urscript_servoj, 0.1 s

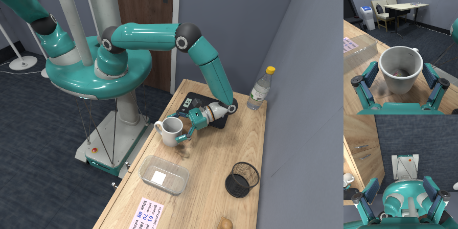R joints -43 44 52 -15 98 42, 461 72 366, 0 0 -100, 0 -100 0, 96. L joints 83 48 76 42 97 26, 261 542 68, 60 -74 -31, -78 -63 0, 96. Torso joints 542. Camera 670 692 635, -63 -24 -74, -38 92 3
servoj([-0.7424, 0.7618, 0.9055, -0.2573, 1.7116, 0.7369]) # right
rq_move(0) # right
servoj([1.4543, 0.8460, 1.3211, 0.7272, 1.6909, 0.4613]) # left
rq_move(0) # left
set_torso([0.542])

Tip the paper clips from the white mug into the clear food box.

servoj([-0.7428, 0.7626, 0.9045, -0.2575, 1.7122, 0.7372]) # right
servoj([1.4484, 0.8519, 1.3375, 0.7310, 1.6731, 0.4513]) # left
